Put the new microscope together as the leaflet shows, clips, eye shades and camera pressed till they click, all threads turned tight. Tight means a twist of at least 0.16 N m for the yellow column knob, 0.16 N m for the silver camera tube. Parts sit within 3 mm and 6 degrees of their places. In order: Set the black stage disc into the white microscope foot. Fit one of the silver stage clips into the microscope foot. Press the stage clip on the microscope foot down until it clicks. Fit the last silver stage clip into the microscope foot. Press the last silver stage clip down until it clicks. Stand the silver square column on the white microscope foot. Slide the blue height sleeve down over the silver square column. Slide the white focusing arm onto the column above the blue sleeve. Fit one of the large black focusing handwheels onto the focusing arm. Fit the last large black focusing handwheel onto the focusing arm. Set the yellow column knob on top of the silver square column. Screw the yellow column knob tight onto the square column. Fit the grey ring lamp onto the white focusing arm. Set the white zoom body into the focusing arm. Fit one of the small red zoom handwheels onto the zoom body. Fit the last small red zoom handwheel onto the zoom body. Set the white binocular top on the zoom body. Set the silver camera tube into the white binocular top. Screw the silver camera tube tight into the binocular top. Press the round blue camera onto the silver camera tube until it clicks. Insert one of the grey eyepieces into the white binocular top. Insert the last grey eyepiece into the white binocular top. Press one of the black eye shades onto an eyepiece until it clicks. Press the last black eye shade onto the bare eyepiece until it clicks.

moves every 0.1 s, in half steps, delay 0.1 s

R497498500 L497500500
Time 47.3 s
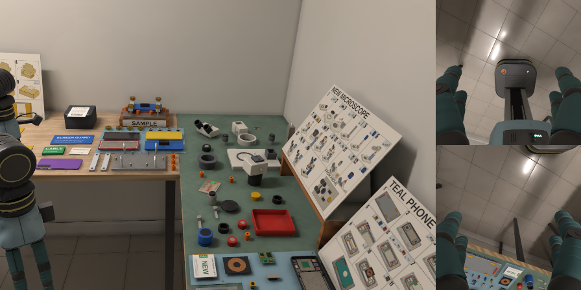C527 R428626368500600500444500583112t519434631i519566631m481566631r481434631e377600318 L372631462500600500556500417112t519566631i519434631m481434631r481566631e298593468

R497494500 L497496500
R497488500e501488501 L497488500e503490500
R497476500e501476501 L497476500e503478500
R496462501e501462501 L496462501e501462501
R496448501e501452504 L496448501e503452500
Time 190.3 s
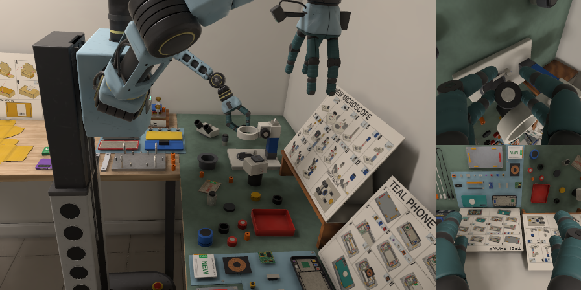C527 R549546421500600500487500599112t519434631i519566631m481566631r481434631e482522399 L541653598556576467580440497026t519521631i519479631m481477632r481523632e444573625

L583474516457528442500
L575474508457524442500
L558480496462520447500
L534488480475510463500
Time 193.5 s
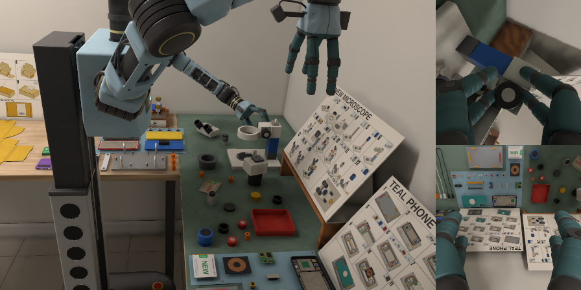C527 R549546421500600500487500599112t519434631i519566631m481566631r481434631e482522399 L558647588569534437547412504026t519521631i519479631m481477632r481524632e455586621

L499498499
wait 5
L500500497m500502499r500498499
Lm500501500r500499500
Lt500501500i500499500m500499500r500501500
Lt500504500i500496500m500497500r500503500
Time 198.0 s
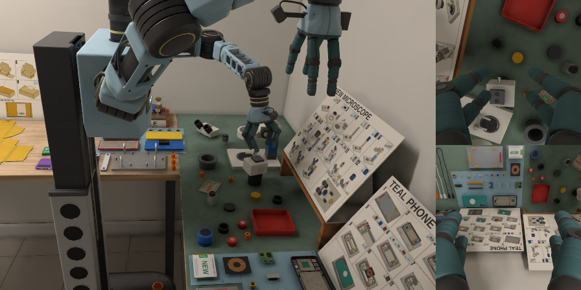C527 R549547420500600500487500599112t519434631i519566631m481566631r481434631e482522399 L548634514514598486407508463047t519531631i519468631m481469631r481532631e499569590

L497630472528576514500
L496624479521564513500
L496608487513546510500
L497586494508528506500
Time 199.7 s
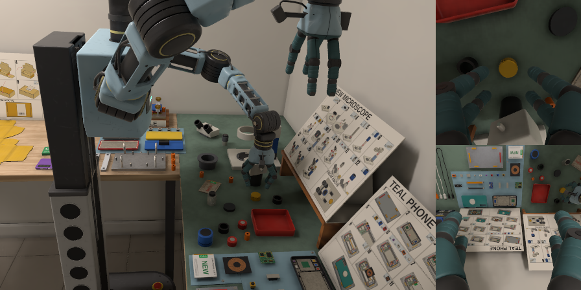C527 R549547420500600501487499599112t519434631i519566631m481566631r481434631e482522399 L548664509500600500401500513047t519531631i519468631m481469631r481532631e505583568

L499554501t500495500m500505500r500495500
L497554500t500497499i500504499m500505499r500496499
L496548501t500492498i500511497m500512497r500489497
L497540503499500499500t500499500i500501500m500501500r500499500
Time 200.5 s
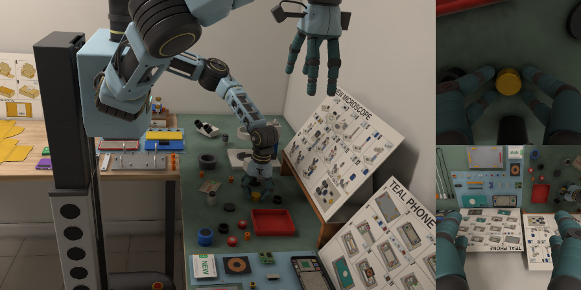C527 R549547420500600501487499599112t519434631i519566631m481566631r481434631e482522399 L548677509500600500401500513034t519525631i519475631m481475631r481525631e504590564

L496502501
hold
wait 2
Lt500495500i500505500m500505500r500495500
hold
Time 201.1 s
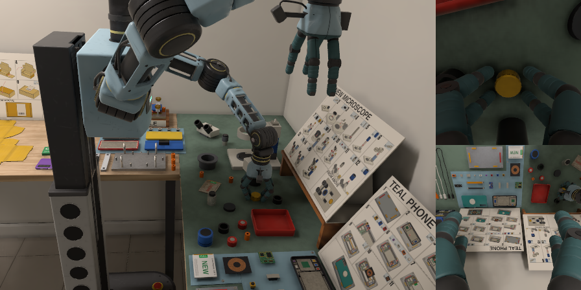C527 R549547420500600501487499599112t519434631i519566631m481566631r481434631e482522399 L547678509500600500401500513035t519526631i519474631m481474631r481526631e504591564

Lt500495500
Lt500494500i500504500m500505500r500495500
Lt500495500i500504500m500505500r500495500
Lt500494500i500504500
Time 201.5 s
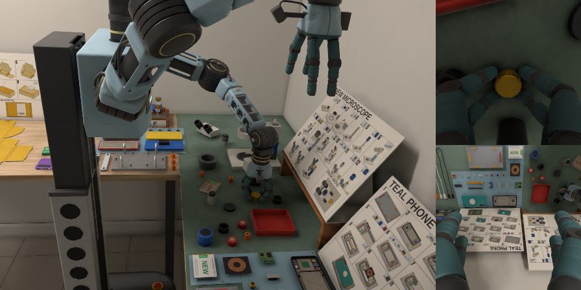C527 R549547420500600501487499599112t519434631i519566631m481566631r481434631e482522399 L548678509500600500401500513025t519520631i519479631m481479631r481521631e504591564

Lt500494500i500504500m500505500r500495500
Lt500494500i500504500m500505500r500496500
Lt500497500i500504500r500496500
Lt500500499i500504500m500499500r500496500
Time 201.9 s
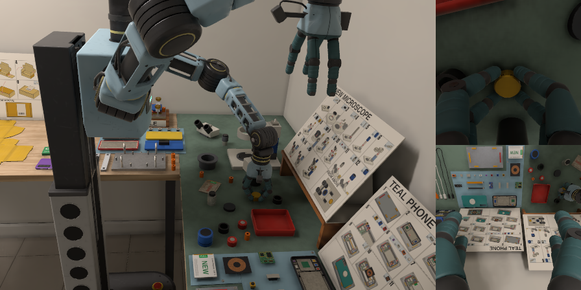C527 R549547420500600501487499599112t519434631i519566631m481566631r481434631e482522399 L548678509500600500401500513014t519513632i519483631m481484631r481515631e504590564

Lt500501499i500499500r500496500
Li500499500r500498500
Lt500493498i500507498m500510497r500494498
Lt500489496i500515494m500517494r500488494
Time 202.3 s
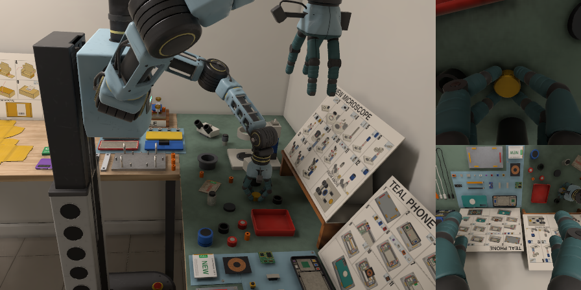C527 R549547420500600501487499599112t519434631i519566631m481566631r481434631e482522399 L548678509500600500401500513014t519514631i519484631m481483631r481512631e504590564

Lt500489496i500515494r500487494
Lm500514495
Lm500512495r500489495
hold
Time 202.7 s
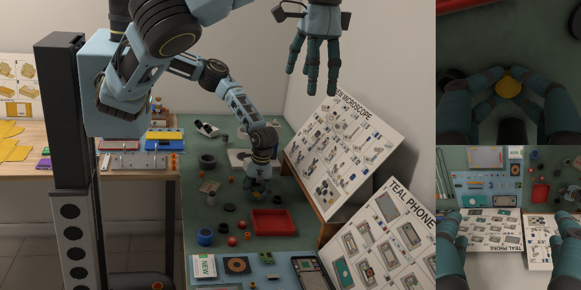C527 R549547420500600501487499599112t519434631i519566631m481566631r481434631e482522399 L548678509500600500401500513005t520509630i519487630m481489630r481511630e504591564

hold
L499474501
L500450503500498500500
L508428511500478500500
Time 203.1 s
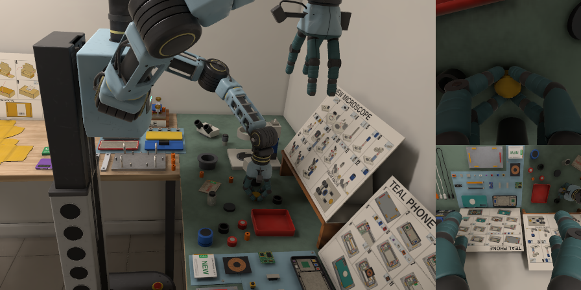C527 R549547420500600501487499599112t519434631i519566631m481566631r481434631e482522399 L547677509500600500401500513004t520508629i519487630m481491629r481510630e504590564

L514418520500456500500i500512495m500509496
L522416528500434500500t499493497i500514494m500511495r500487494
L527418533500420500500t499491497i500516493m500513494r500485493
L528424534500412500500t498491496i500517492m500514493r500484492
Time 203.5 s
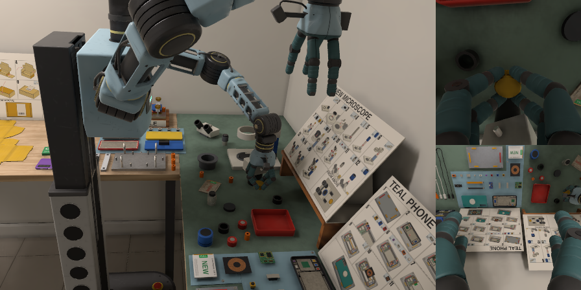C527 R549547420500600501487499599112t519434631i519566631m481566631r481434631e482522399 L550665511500600500400500494005t520508629i519488630m481491629r481510630e505584568

L527430533500410500500
L525436531500410500500
L522440534500410500500
L521446536500410500500
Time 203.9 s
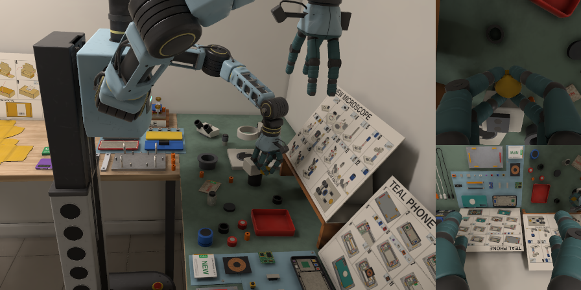C527 R549547420500600501487499599112t519434631i519566631m481566631r481434631e482522399 L554654516500600500415500448004t520509630i519488630m481491629r481510630e505579572

L518450538500410500500
L517454543500410500500
L515458544500410500500
L515460547500410500500
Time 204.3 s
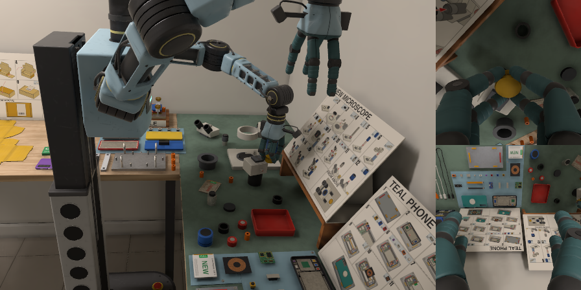C527 R549547420500600501487499599112t519434631i519566631m481566631r481434631e482522399 L558645522500600500450500413004t520509630i519488630m481491629r481510630e504575576

L512464547500410500500
L512466547500410500500e494476520
L511468548500410497500e494476523
L511470551501410499500e491478523
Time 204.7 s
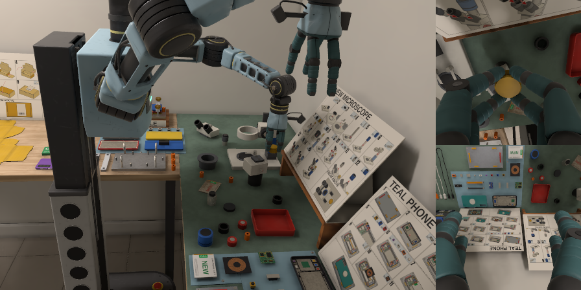C527 R549547420500600501487499599112t519434631i519566631m481566631r481434631e482522399 L560640529500600500498500400004t520509630i519488630m481491629r481510630e503572580

L509472552501410499500e491486523
L509472552500410500500
L509474555500410500500
L508476557499410499500
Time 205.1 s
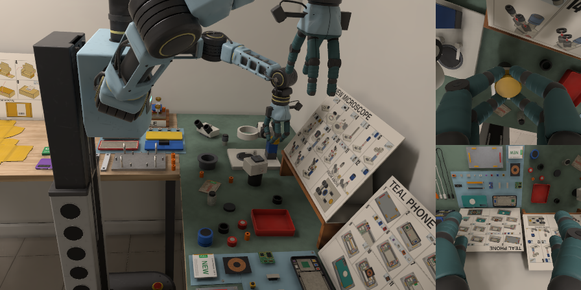C527 R549546420500600501487499599112t519434631i519566631m481566631r481434631e482522399 L562635537501600501546500411004t520509630i519488630m481491629r481510630e502569584

L508478557499410499500
L507478558500410500500
L505478559500410500500
L508478562500408500500
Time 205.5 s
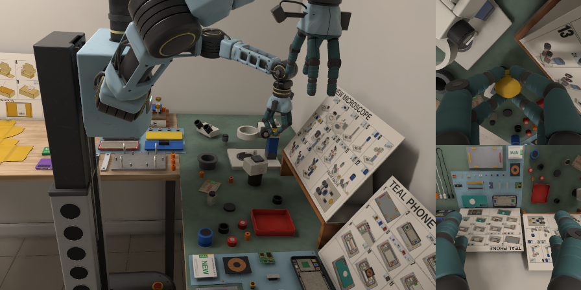C527 R549547420500600501487499599112t519434631i519566631m481566631r481434631e482522399 L564631546501600500583499444004t520509630i519488630m481491629r481510630e500568588

L507478564500410500500
L509476567499410499500
L508476568499410499500
L509474575501410499500
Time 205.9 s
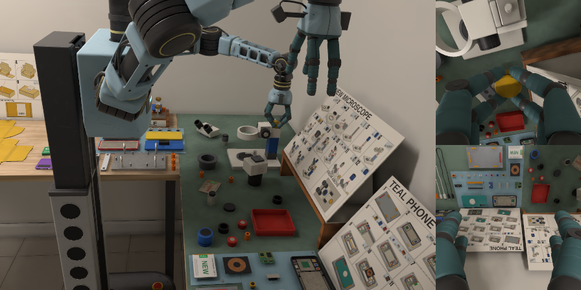C527 R549547420500600501487499599112t519434631i519566631m481566631r481434631e482522399 L565628556501600501600499492004t520509630i519488630m481491629r481510630e497566592

L509474581500410500500
L509474584500416500500
L511480582499426499500
L508500562501448499500
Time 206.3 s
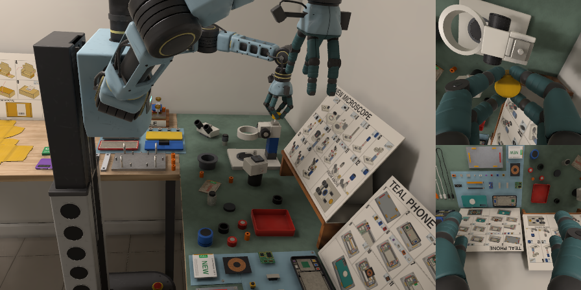C527 R549546421500600501487499599112t519434631i519566631m481566631r481434631e482522399 L567624568501600501592499540004t520509630i519488630m481491629r481510630e495565596

L504518538
L500522517t499492497i500513494m500511495r500487494
L499514507500496500500t499494498i500511496m500509497r500490496
L497506503
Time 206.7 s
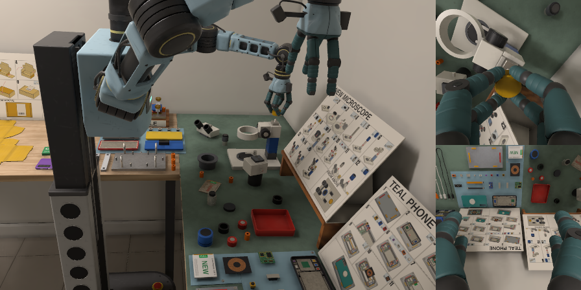C527 R549546421500600500487500599112t519434631i519566631m481566631r481434631e482522399 L568625576501600501580499560004t520509630i519488630m481491629r481510630e494566597

Lm500509496
hold
hold
hold
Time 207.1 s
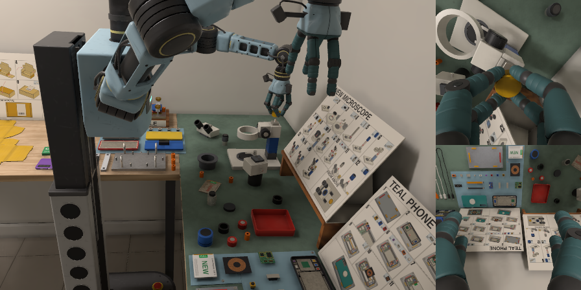C527 R549546421500600500487500599112t519434631i519566631m481566631r481434631e482522399 L568626576501600501580499560005t520509630i519488630m481490630r481511630e494566597

hold
L496498499
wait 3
L497500500
L497504500
L497510500499500499500
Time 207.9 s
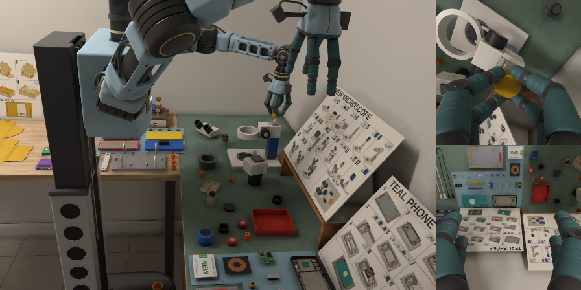C527 R549546421500600500487500599112t519434631i519566631m481566631r481434631e482522399 L568626576501600501580499560005t520509630i519488630m481490630r481511630e494566597

L497512500
L497512500
L497512500
L497512500
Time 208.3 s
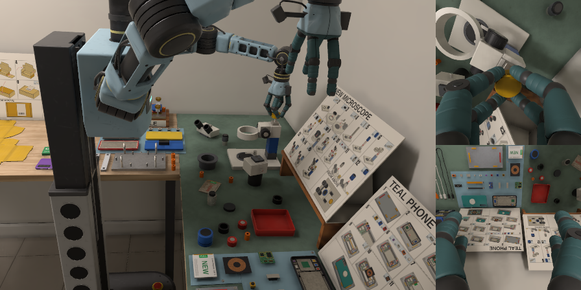C527 R549546421500600500487500599112t519434631i519566631m481566631r481434631e482522399 L568628576501600500580499560005t520509630i519488630m481490630r481511630e494567598

L497512500
L497510500
L497510500
L497512500
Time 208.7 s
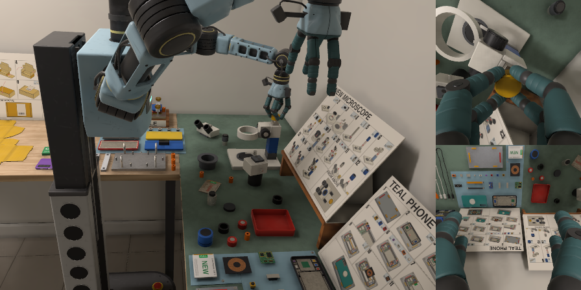C527 R549546421500600500487500599112t519434631i519566631m481566631r481434631e482522399 L568630576501600500580499560005t520509630i519488630m481490630r481511630e494568598

hold
L496506501
Lt498493497i500512495m500510496r500488495
Lt498492496i500514493m500512494r500486493
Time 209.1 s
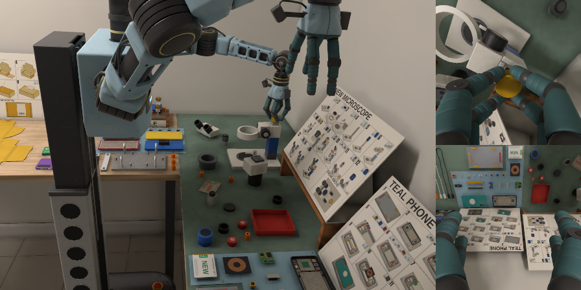C527 R549546421500600500487500599112t519434631i519566631m481566631r481434631e482522399 L568631576502600500580498560005t520509630i519488630m481491629r481511630e494568598

L497502500t498491495i500516492m500514493r500485492
Lt498490495r500484492
L497502500500510500500
L497502500500548500500
L497502500501590499500
L497502500503620500500e501496496
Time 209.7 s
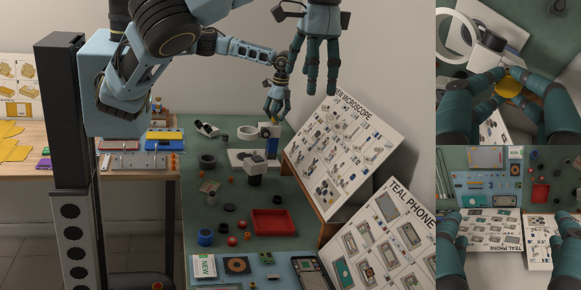C527 R549546421500600500487500599112t519434631i519566631m481566631r481434631e482522399 L568632576502600500584498555004t520509629i519489630m481491629r481510630e494568598

L497502500503636500500
L497502500503640500500
L497500500501642501500
L497502500501642501500
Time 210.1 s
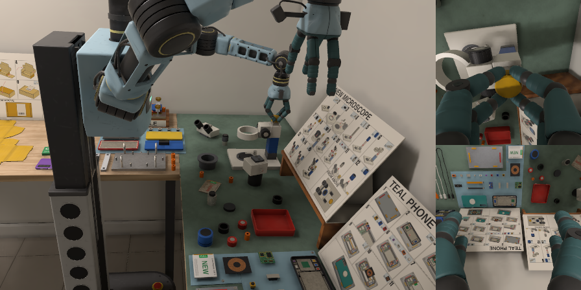C527 R549546421500600500487500599112t519434631i519566631m481566631r481434631e482522399 L568632576502600500599498490004t520509629i519489630m481491629r481510630e494568598

L497502500503642500500
L497502500503642500500
L497502500503642500500
L497502500501642501500
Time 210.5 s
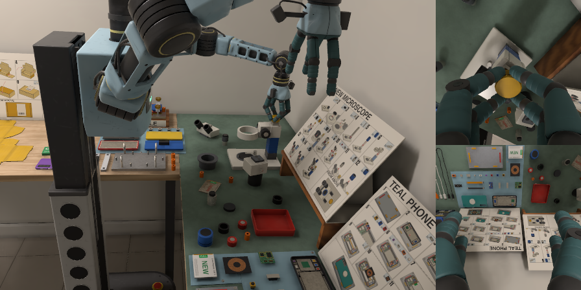C527 R549546421500600500487500599112t519434631i519566631m481566631r481434631e482522399 L568632576501600500564499423004t520509629i519488630m481491629r481510630e494569598

L497502500501642501500
L497500500501642501500
L497500500501642501500
L497502500501642501500
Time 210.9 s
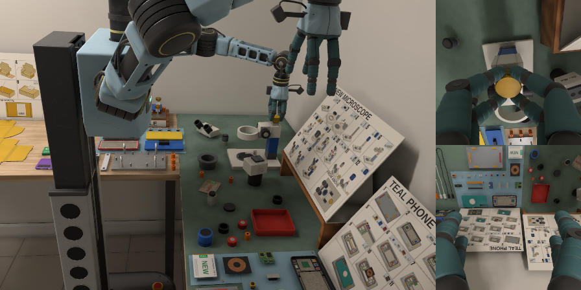C527 R549546421500600500487500599112t519434631i519566631m481566631r481434631e482522399 L568632576501600501491501400004t520509629i519488630m481491629r481510630e494569597

L499502499503642500500
L499502499503644500500
L497502500501644501500
L497502500501642501500
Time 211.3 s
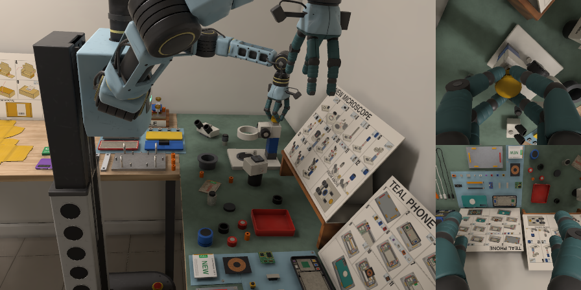C527 R549546421500600500487500599112t519434631i519566631m481566631r481434631e482522399 L568632576501600501423502436004t520509629i519488630m481491629r481510630e494570598

L497502500501632501500e503498497
L497502500501594501500
hold
L497500500500522500500
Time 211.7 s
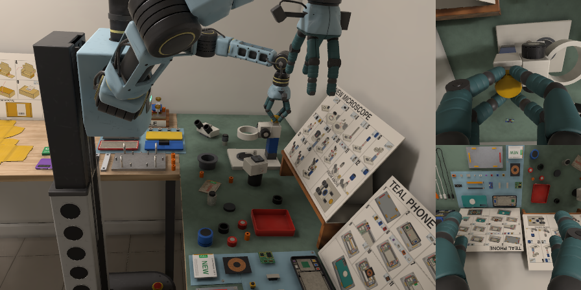C527 R549546421500600500487500599112t519434631i519566631m481566631r481434631e482521399 L568632576502600501400502502004t520509629i519488630m481491629r481510630e494569598

hold
hold
hold
Lt499490496
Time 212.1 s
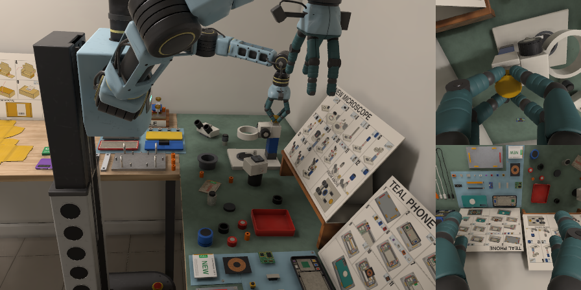C527 R549546421500600500487500599112t519434631i519566631m481566631r481434631e482521399 L568632576502600501401501511004t520509629i519489630m481491629r481510630e494569598

L497502500500496500500t499493497i500513494m500511495r500487494
L497502500500492500500t499501500i500504498m500502499r500497498
L497502500500490500500t499509501i500494500m500492501r500507500
L497502500500490500500t499511501i500492501m500490502r500510501
L497502500500490500500t499511501i500491501m500488502r500510501
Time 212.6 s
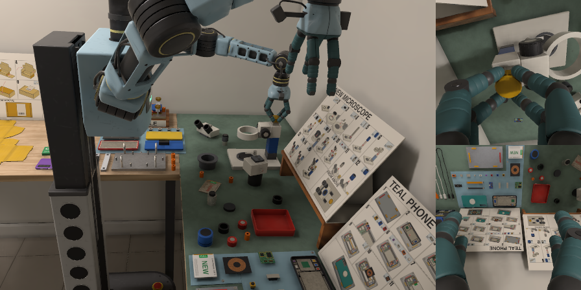C527 R549546421500600500487500599112t519434631i519566631m481566631r481434631e482521399 L568632576502600501400501508010t520513630i519487630m481489629r481513630e494569598

L499500499500482500500t499507501i500491502m500489502
L499500499500448500500t499502501m500491502r500503501
L497498500497408500500i500498501m500498501r500500501
L497498500497376497500t500498500i500501500m500502500
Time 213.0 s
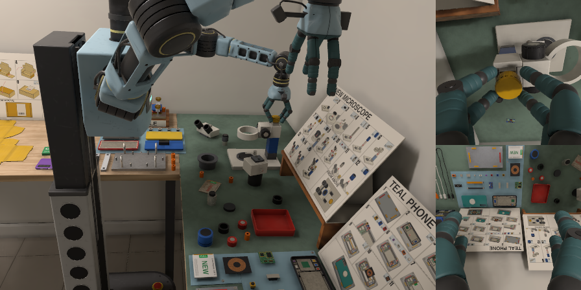C527 R549547421500600500487500599112t519434631i519566631m481566631r481434631e482521399 L568632576501600501400501491027t519522631i519478631m481477632r481521631e494569597

L496498501497360497500r500499500
L497498500499356499500
L497498500497354500500
L497500500499354499500i500501500
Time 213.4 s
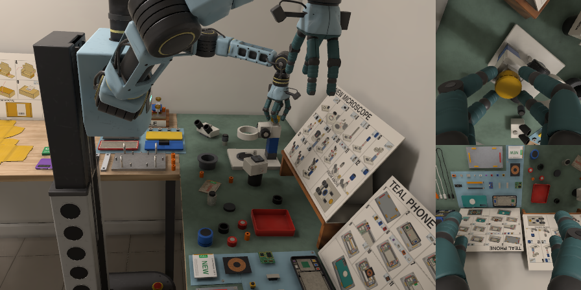C527 R549546421500600500487500599112t519434631i519566631m481566631r481434631e482521399 L568632576501600501433502425025t519520631i519479631m481479631r481520631e494570598

Re503502503 L497500500497354497500e503494497
L497500500497354497500
L497498500497354497500
L496498501499354499500
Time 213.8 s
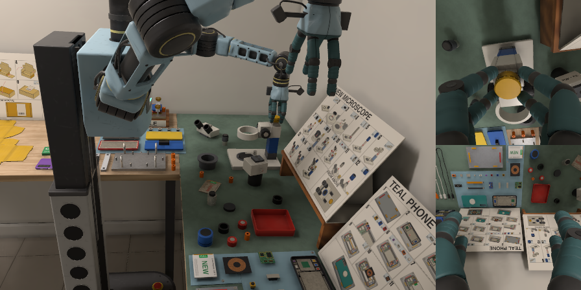C527 R549547421500600500487499599112t519434631i519566631m481566631r481434631e482522399 L568632576501600501508500400024t519520631i519480631m481480631r481520631e494569598

L497498500499354499500
L497498500499354499500
L497498500499354499500
L497498500497354500500
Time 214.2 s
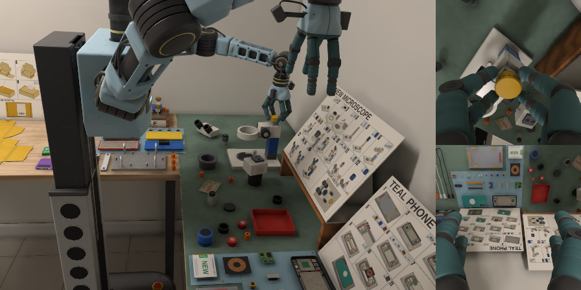C527 R549546421500600500487500599112t519434631i519566631m481566631r481434631e482522399 L568632576502600501578499437024t519520631i519480631m481480631r481520631e494569598

L497498500496354499500
L497500500497354497500
Re504500504 L499500501499354499500e503494494
L497500500499356499500
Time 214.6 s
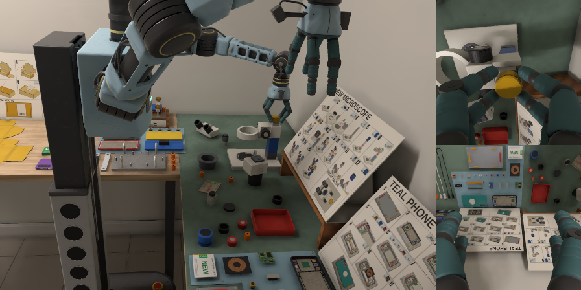C527 R549546421500600500487500599112t519434631i519566631m481566631r481434631e482522399 L568632576502600501599498513024t519520631i519480631m481480631r481520631e494569598

L497498500497356500500
L497498500497354500500
L499498501497354500500
L499498501499354499500
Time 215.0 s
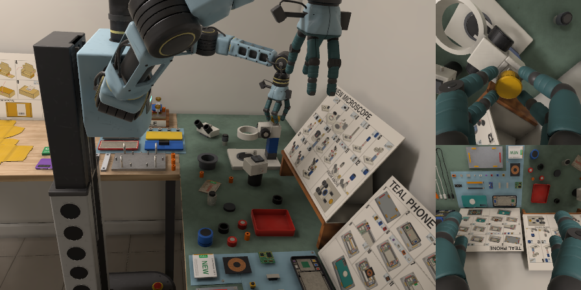C527 R549546421500600500488499599112t519434631i519566631m481566631r481434631e482522399 L568632576501600501560499580024t519520631i519480631m481480631r481520631e494568597

L497498500499354499500
L496498501499354499500
L496500501497354497500
L496500501497354497500
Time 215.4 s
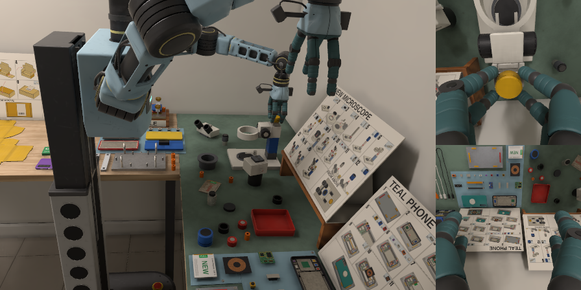C527 R549546421500600500487500599112t519434631i519566631m481566631r481434631e482522399 L568632576501600501484499599024t519520631i519480631m481480631r481520631e494568597

L497500500497362497500e504496496
L497498500497398500500
hold
hold
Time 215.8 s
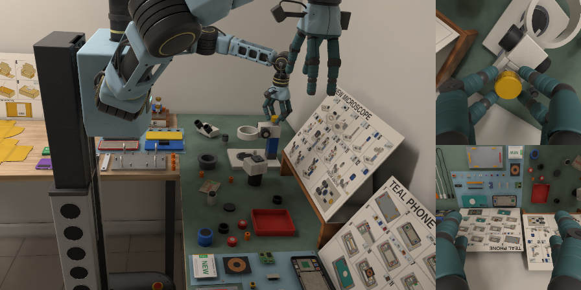C527 R549546421500600500487500599112t519434631i519566631m481566631r481434631e482522399 L568632576501600501424500565024t519520631i519480631m481480631r481520631e494567597

hold
hold
hold
L497500500501504499500t500495500i500506500m500506500r500495500
L497500500501506499500
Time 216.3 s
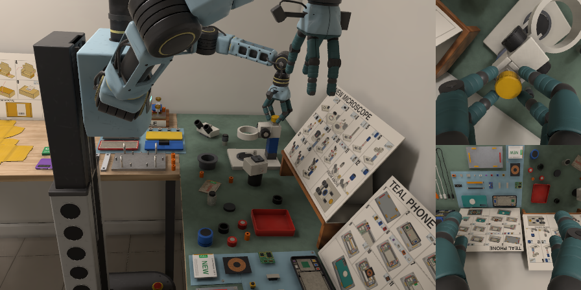C527 R549546421500600500487500599112t519434631i519566631m481566631r481434631e482522399 L568632576501600501421500561024t519520631i519480631m481480631r481520631e494567597

L497500500500510500500t500495500m500506500r500495500
L497498500500516500500t500495500i500506500m500506500r500495500
L497498500500552500500t500495500i500506500m500501500r500495500
L497498500500592500500t499500500i500506500r500499500
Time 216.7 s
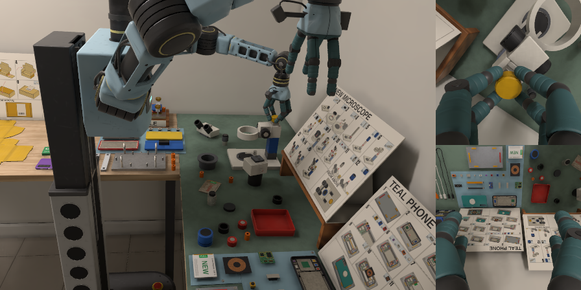C527 R549546421500600500487500599112t519434631i519566631m481566631r481434631e482522399 L568632576501600501425500566012t519514631i519486632m481485632r481515631e494567597

L497500500501624501500t500497498i500505497m500507497r500494497
L497500500501640501500t500492496i500512494m500515494r500487494
L499500501501646501500t500487494i500518490m500521490r500480490
L499498501501646501500i500519491m500520491
